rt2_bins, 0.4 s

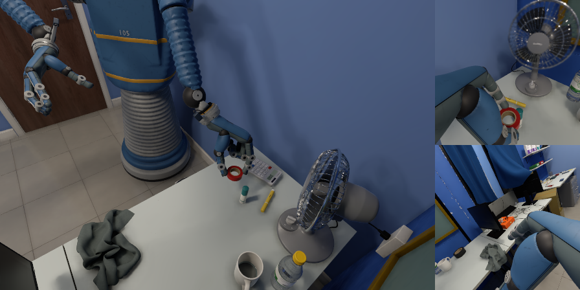R 658 -17 316, 28 78 -56, 95 -31 4, 154, tips 26 -17 196, 37 167 199, 7 168 200, -22 168 194. L 784 662 150, 45 12 -88, 28 -96 1, 33, tips 27 -35 198, 27 -116 200, 11 -71 102, -19 -69 90. Camera 1355 623 817, -72 -4 -69, -12 99 6

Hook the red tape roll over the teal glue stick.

0 128 128 128 128 128 128 0 128 128 128 128 128 128 128 128 128 128 128 128 119 144 128 128 127 129 226 128 128 128 128 128 128 128 128 128 128 128 128
